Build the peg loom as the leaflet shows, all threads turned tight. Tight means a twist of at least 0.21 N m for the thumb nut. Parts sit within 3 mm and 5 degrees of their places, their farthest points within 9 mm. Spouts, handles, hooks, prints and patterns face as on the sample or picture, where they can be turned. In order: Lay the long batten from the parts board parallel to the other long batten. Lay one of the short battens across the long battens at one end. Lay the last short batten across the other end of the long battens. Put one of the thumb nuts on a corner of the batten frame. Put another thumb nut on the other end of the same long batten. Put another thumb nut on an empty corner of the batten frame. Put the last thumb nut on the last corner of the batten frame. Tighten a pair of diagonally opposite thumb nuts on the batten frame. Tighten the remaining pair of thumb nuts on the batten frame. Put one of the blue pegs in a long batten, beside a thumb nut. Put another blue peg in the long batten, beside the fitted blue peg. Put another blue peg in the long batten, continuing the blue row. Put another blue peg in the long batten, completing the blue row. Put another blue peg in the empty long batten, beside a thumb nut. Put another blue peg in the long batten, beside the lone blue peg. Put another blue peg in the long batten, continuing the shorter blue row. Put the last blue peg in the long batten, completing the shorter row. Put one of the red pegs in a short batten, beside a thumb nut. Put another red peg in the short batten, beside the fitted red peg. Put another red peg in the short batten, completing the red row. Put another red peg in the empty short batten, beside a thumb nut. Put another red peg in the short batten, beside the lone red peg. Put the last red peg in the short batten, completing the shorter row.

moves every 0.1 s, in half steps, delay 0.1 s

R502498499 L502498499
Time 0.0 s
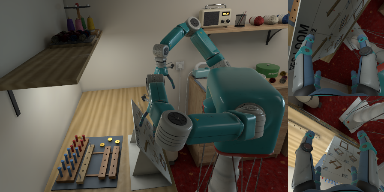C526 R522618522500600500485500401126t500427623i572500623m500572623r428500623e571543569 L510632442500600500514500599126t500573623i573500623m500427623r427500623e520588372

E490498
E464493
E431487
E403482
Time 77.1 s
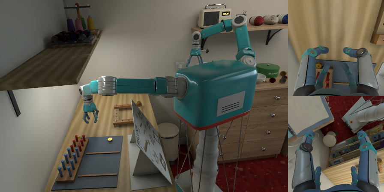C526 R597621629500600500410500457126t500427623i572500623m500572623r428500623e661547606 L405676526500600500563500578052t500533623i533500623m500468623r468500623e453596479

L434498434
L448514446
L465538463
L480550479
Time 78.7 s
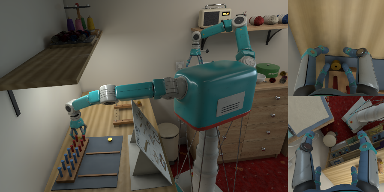C526 R596621630500600500410500457126t500427623i572500623m500572623r428500623e661548606 L389693510500600500563500578052t500533623i533500623m500468623r468500623e451611485

hold
hold
L501496496t500492500i492500500m500507500r508500500
L501496494t500496500i498500500m500502500r502500500
L501498494t500495499i493500498m500507498r508500498
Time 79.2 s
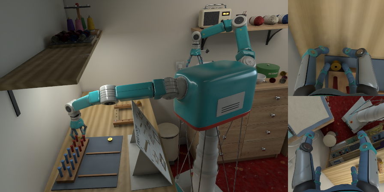C526 R597621630500600500410500457126t500427623i572500623m500572623r428500623e661548606 L389693510500600500563500578046t500529623i530500623m500470623r470500623e451611485

L501498494t500496500i496500500m500504500r505500500
Lm500503501
Lt500497501i498500501m500503501r498500501
Lt500496500i496500500m500498500
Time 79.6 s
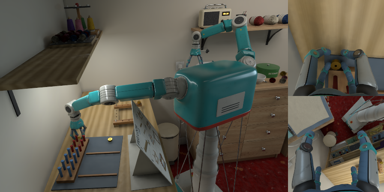C526 R597621629500600500410500457126t500427623i572500623m500572623r428500623e661548606 L389693509500600500563500578038t500524623i526500623m500473623r474500623e451611485

L500498500t500499500i498500500m500501500r501500500
L500496510t500497498i495500498m500507497r509500497
L498494523t500493497i490500496m500514496r516500495
L496494533t500490496i486500494m500518493r518500493
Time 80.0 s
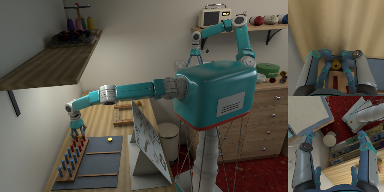C526 R597621629500600500410500457126t500427623i572500623m500572623r428500623e661548606 L389693510500600500563500578034t500521622i522500622m500474623r475500623e451611485

L497496539t500493497m500516494
L497496539i494500497
L496498537
L498506525i500500501
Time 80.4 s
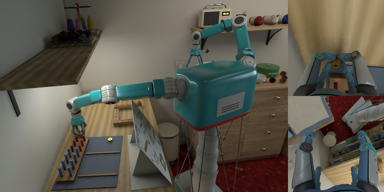C526 R597621629500600500410500457126t500427623i572500623m500572623r428500623e661548606 L388692519500600500563500578024t500513619i510500617m500475622r477500622e451614492

L500510514i501500501
L501508504
hold
hold
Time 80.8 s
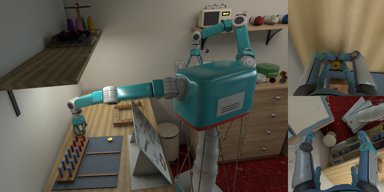C526 R597621629500600500410500457126t500427623i572500623m500572623r428500623e661548606 L388694522500600500563500578024t500513618i511500618m500475622r477500622e452618498

hold
L500496498t500502501i501500501m500514495r513500495
Lt500509503i509500503m500505498r504500498
L500496500t500517504i519500505m500496500r494500500
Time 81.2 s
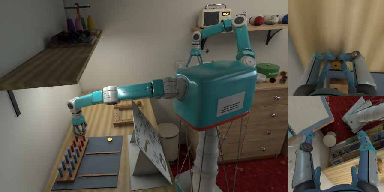C526 R597621629500600500410500457126t500427623i572500623m500572623r428500623e661548606 L388694522500600500563500578025t500514619i511500618m500475623r477500622e452618498

L500492500t500517504i520500505m500492501r491500501
L502478498t500512502i515500503m500492501r491500501
L501466492
L503468479m500498500r497500500
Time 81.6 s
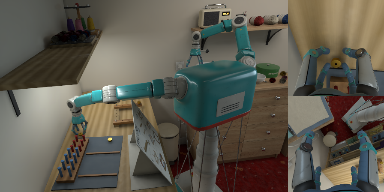C526 R596621630500600500410500457126t500427623i572500623m500572623r428500623e661548606 L388692522500600500563500578050t500532623i531500623m500468623r468500623e452616497

L505480471
L504490477
Lr501500500
hold
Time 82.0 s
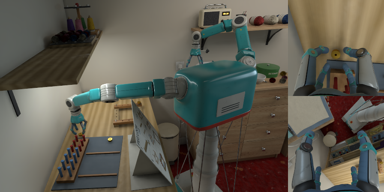C526 R597620629500600500410500457126t500427623i572500623m500572623r428500623e661548606 L388688517500600500563500578052t500533623i532500623m500467623r467500623e451611490

hold
L500514498t500496500i495500500m500505500r504500500
L497526496t500495500r505500500
L497528496t500495500i495500500m500505500r505500500
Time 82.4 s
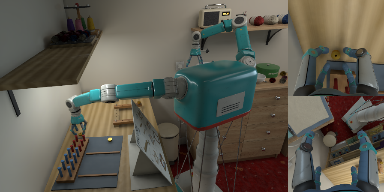C526 R597621629500600500410500457126t500427623i572500623m500572623r428500623e661548606 L388691517500600500563500578049t500531623i531500623m500469623r469500623e451612491

L500520498t500495500i495500500m500506500r505500500
L502510498t500495500i495500500m500506500r505500500
L502502500t500495500i495500500m500506500r505500500
Lt500495500i494500500m500506500r505500500
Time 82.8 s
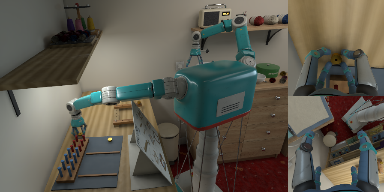C526 R597621629500600500410500457126t500427623i572500623m500572623r428500623e661548606 L388695517500600500563500578036t500525623i525500623m500475623r475500623e452616493

Lt500495500i494500500m500506500r505500500
Lt500495500i494500500m500506500r505500500
Lt500495500i494500500m500506500r505500500
Lt500495500i494500500m500506500r505500500
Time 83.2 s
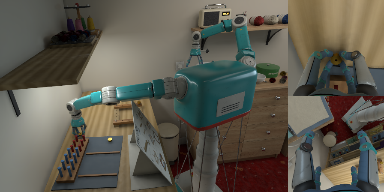C526 R597621629500600500410500457126t500427623i572500623m500572623r428500623e661548606 L388695517500600500563500578024t500519623i519500624m500481624r480500623e452616493

L500494498t500499499i498500499m500503499r502500499
L502480500t500491495i487500493m500514492r513500493
L505462505t500483490i475500485m500526484r524500486
L517444526t500477486i469500478m500532477r531500479
